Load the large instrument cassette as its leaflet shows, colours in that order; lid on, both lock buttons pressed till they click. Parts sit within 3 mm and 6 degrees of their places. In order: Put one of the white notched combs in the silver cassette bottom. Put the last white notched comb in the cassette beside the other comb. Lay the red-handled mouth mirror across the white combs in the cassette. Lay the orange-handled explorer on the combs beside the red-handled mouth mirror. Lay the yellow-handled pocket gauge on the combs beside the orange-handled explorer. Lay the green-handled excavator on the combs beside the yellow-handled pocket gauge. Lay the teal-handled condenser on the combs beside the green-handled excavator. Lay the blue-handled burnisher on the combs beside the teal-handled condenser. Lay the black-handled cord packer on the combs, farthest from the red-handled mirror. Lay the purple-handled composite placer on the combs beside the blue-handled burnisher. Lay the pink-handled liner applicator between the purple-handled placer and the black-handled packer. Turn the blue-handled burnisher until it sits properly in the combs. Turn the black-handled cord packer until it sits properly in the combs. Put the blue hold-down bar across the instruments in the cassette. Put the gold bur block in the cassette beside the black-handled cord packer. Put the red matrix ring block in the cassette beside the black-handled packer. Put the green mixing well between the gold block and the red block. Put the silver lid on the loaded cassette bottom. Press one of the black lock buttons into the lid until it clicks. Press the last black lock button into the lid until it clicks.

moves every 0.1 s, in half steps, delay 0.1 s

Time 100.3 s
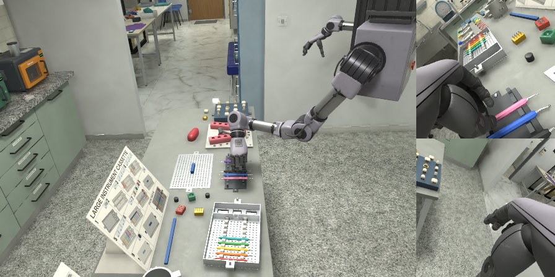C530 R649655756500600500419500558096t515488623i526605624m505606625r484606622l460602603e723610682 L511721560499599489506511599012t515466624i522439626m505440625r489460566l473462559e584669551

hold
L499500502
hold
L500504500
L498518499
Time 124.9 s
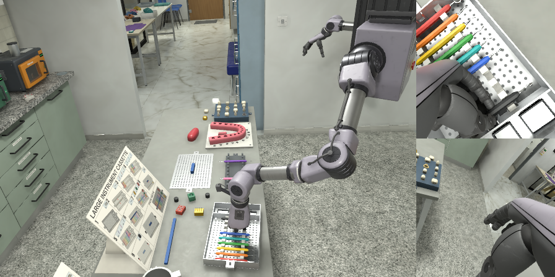C530 R648655756500600500419500558096t515488623i526605624m505606625r484606622l460602603e723610682 L505732487505575566519434573006t513465625i521444624m505445625r488457556l472459551e582647456

Lt500494498i500502499m500503498
L504502501t500498500i500501500m500501500
Lt500501500i500499500m500499500
L502500501
L500492494t499502500i500499500m500499500
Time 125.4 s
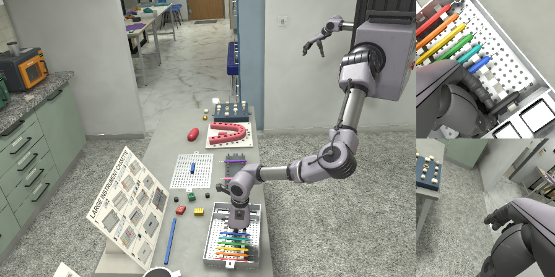C530 R649655756500600500419500558096t515488623i526605624m505606625r484606622l460602603e723610682 L505732487505575566519434573007t514465625i521443625m505445625r488457556l472459551e582647455

L501478487m500498500
L499456487t499504500i500498500m500497500
L498440499498506499500r500500501l500500501
L497446535493530502500t501501500m500497500r500501505l500501504
L501462569489554502500r500503506l501503505
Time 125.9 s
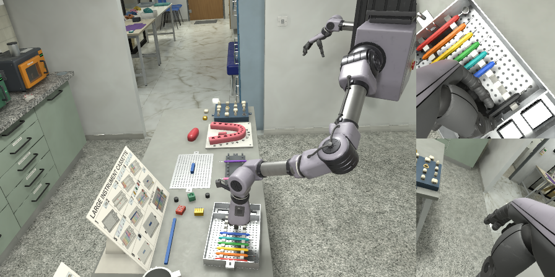C530 R649655756500600500419500558096t515488623i526605624m505606625r484606622l460602603e723609682 L505725486506576565520435573013t513469625i522440625m505441625r488457556l472459551e579636449

L502484589488566504500t502498499r500502507l501502506
L500494594487574506500r500501505
L501500599486576508500t501499500r500500504l500500503
L503500600486574509500i500499500
L504500596489572513500
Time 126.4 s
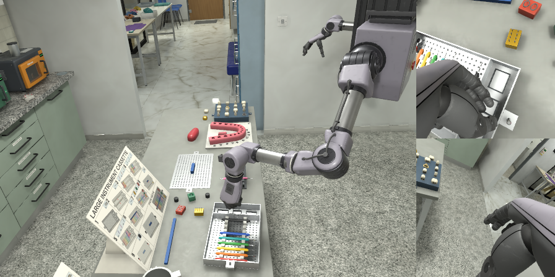C530 R649655756500600500419500558096t515488623i526605624m505606625r484606622l460602603e723609682 L506720506535583543561445556013t515467624i522440625m505439625r489460565l473462558e580654463

L507500595491574514500
L507500593492574514500
L508500597494574515500
L507500593498572516500
L507500593500572517500
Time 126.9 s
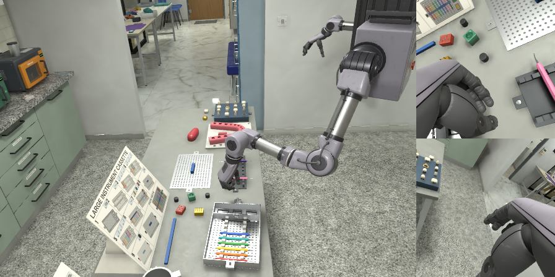C530 R649655756500600500419500558096t515488623i526605624m505606625r484606622l460602603e724609682 L508720530542590509590458508013t515467625i522439625m505439625r489460566l473462559e584672490

L508500591501572515500
L512500592502574516500
L511500590505574515500
L511500590507574516500
L509500589509574514500
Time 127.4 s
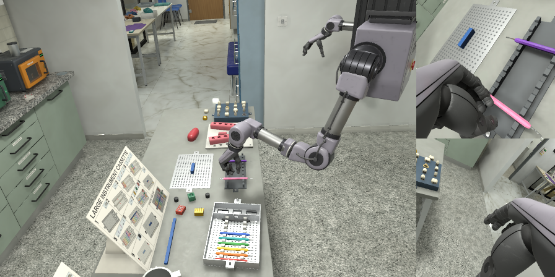C530 R649655756500600500419500558096t515488623i526605624m505606625r484606622l460602603e723610682 L510720553526596487581471448013t515467625i522439625m505439625r489460566l473462559e588678510

L509500587513572511500
L509500587514574509500
L509498587514574508500
L509500583515572506500
L506502579515568506500
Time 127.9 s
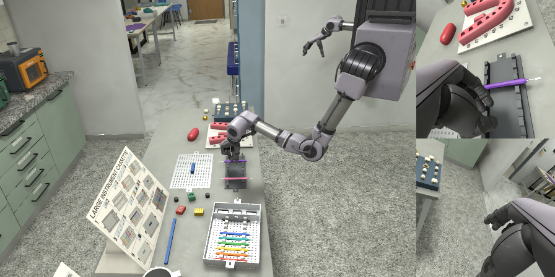C530 R649655756500600500419500558096t515488623i526605624m505606625r484606622l460602603e723610682 L512720576506599486533485407013t515467625i522439625m505439625r489460566l473462559e586677525

L504516562514552503500
L505530536508532501500
L503524514504514500500
hold
L498500499500500500500
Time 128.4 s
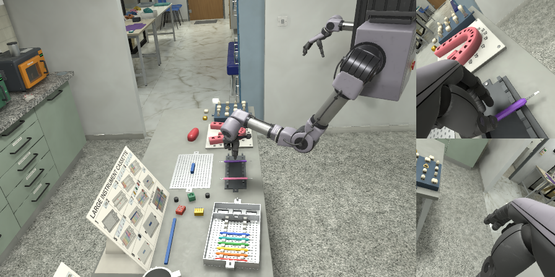C530 R649655756500600500419500558096t515488623i526605624m505606625r484606622l460602603e723610682 L513724590500600495494495400013t515467625i522439625m505439625r489460566l473462559e580673534

hold
L500504500
L501518498
L501534496
L503536497
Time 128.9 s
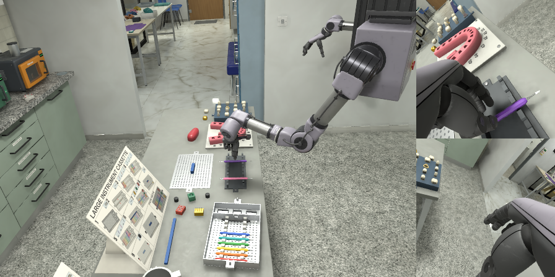C530 R649655756500600500419500558096t515488623i526605624m505606625r484606622l460602603e723609682 L513725590500600495494495400013t515467625i522439625m505439625r489460566l473462559e580673534

L501528498
L500514500
hold
hold
Lt500495500i500502501m500503501
Lt500494500i500504501m500504501
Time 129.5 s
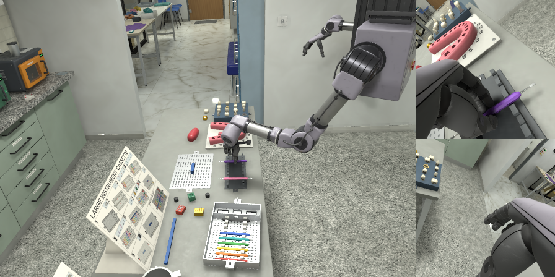C530 R649655756500600500419500558096t515488623i526605624m505606625r484606622l460602603e723609682 L513731590500600495494495400013t515467625i522439625m505439625r489460566l473462559e580673534

Lt500494500i500504500m500505500
Lt500499499i499507499m500506499
Lm500501499
Lt501492497i500503499m500503498
Lt501486496i500502499m500503498r500500497l500500498
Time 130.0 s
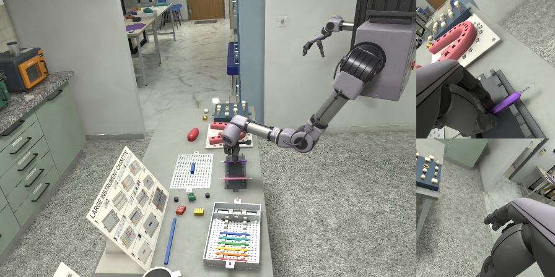C530 R649655756500600500419500558096t515488623i526605624m505606625r484606622l460602603e723610682 L513731590500600495494495400007t515466625i521444626m505444626r489460566l473462559e580673534

Lm500504498
Lt501488497i500505498r500500497l500500498
Lm500506498r500500497l500500498
L500500500t501490497l500500498
Lr500500497l500500498
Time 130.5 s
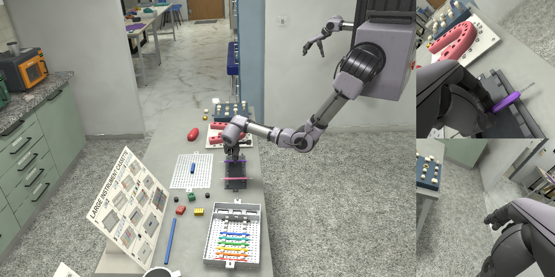C530 R649655756500600500419500558096t515488623i526605624m505606625r484606622l460602603e723610682 L513731590500600495494495400006t515463625i521443626m505443626r489460562l473462557e580673534

hold
L500492500r500499497l500499498
L500478500
L498460493
L498444478r500499498l500499498
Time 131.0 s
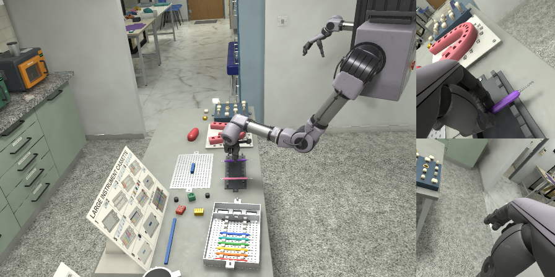C530 R649655756500600500419500558096t515488623i526605624m505606625r484606622l460602603e723610682 L513729590500600495494495400006t515463625i521443625m505443626r488459558l473461554e580673534

L495448447500502500500
L494472410
L492494381498502499500
L491500372498504499500
L489500374498504499500
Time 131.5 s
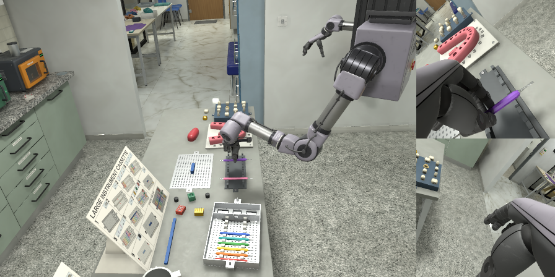C530 R649655756500600500419500558096t515488623i526605624m505606625r484606622l460602603e723609682 L512720572499600494492494400006t515463625i521443625m505443626r488458556l472460552e579675517

L489500374
L490500374498502499500
L491500372498504499500
L490500370
L489500372500502500500
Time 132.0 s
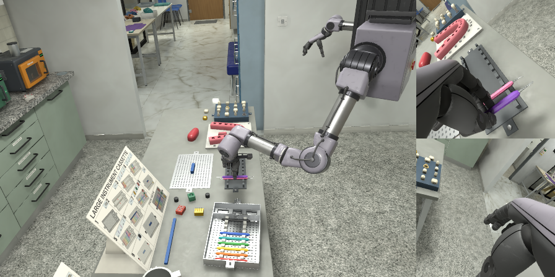C530 R649655756500600500419500558096t515488623i526605624m505606625r484606622l460602603e723609682 L509720539499600492489492401006t515463625i521443625m505443626r488458556l472460552e576666484

L489500374500504500500
L489500372
L490500374498502499500
L490502374498502499500
L490502376
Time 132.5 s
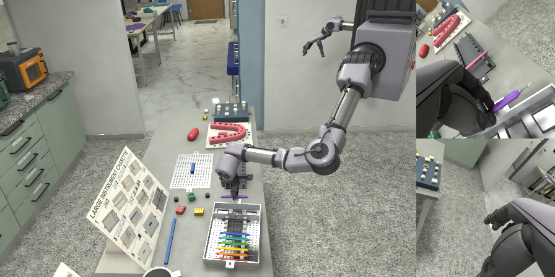C530 R649655756500600500419500558096t515488623i526605624m505606625r484606622l460602603e723609682 L506720505498600492487492401006t515463625i521443625m505443626r488458556l472460552e573645460

L491502379498504499500
L494514399
L496532438
L499538474
L500522494
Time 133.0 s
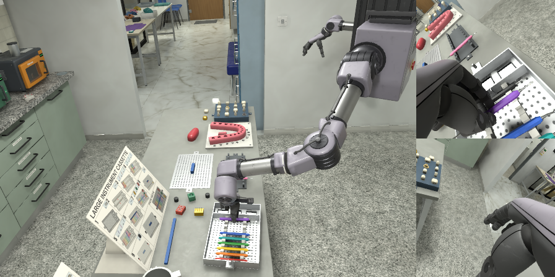C530 R649655756500600500419500558096t515488623i526605624m505606625r484606622l460602603e723610682 L504723478498600491485491402006t515463625i521443625m505443626r488458556l472460552e570638457

hold
hold
hold
L501514498500504500500t502490497r500499500l500499499
L501528496503506499500
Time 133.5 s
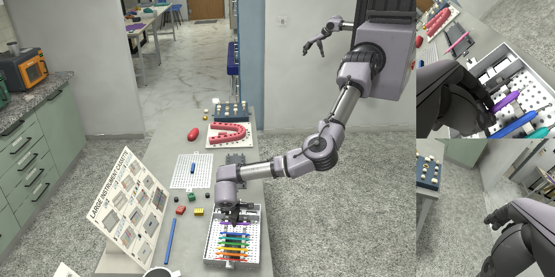C530 R649655756500600500419500558096t515488623i526605624m505606625r484606622l460602603e723609682 L504726478499600491485491402006t515463625i521443625m505443626r488458556l472460552e570641459

L501530498
L500522500500502500500
L500512500
hold
hold
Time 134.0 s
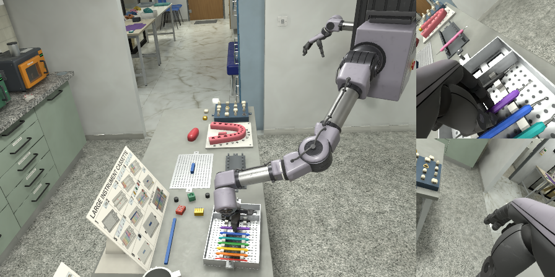C530 R649655756500600500419500558096t515488623i526605624m505606625r484606622l460602603e723610682 L504731477499600492482492402006t515463625i521443625m505443626r488457556l472459551e569646464

hold
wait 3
L498498499
hold
hold
hold
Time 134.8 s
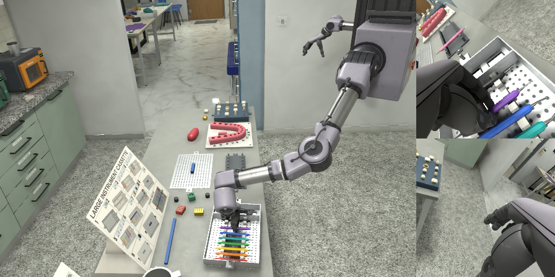C530 R649655756500600500419500558096t515488623i526605624m505606625r484606622l460602603e723609682 L504731477499600492482492402006t515463625i521443625m505443626r488457556l472459551e569646464

Lt500492498i500504499m500504498
Lt500497499i500501499m500501499
Lt500501500i500499500m500499500
hold
Lt500501500i500499500m500499500
Lt500501500i500499500m500499500
